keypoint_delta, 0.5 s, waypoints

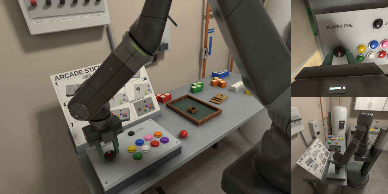R -160 417 424, 0 100 0, 84 0 55, 41. Base. Camera 1305, -4 46 89, 100 9 0

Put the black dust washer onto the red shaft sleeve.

R500518500509500505492500495 B500500500
